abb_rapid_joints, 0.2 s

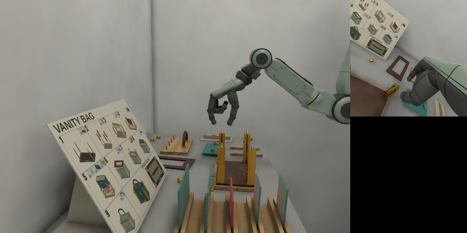R joints -41 6 121 -6 -90 9, 460 333 173, 1 2 -100, 86 51 2, 22, tips 19 27 149, 20 85 150, 8 53 89, -13 48 79. Torso joints 728. Base. Camera -140 1135 373, 72 -67 -18, -68 -73 -1
MoveAbsJ [-41.3,6.3,121.3,-6.0,-89.9,8.7], vmax, fine, tool0;
g_MoveTo 22.4;
Set_thumb [19.4,27.3,148.7];
Set_index [20.0,85.0,150.3];
Set_middle [7.8,52.7,89.3];
Set_ring [-13.3,48.1,79.2];
Set_torso [727.8];
Set_base [0.0,0.0,0.0];

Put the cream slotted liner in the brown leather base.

MoveAbsJ [-39.1,6.4,120.1,-9.8,-89.9,13.7], vmax, fine, tool0;
g_MoveTo 21.9;
Set_thumb [19.5,27.4,148.7];
Set_index [19.9,84.6,150.3];
Set_middle [7.7,52.9,89.6];
Set_ring [-13.3,48.1,79.3];
Set_base [-0.3,0.0,0.0];
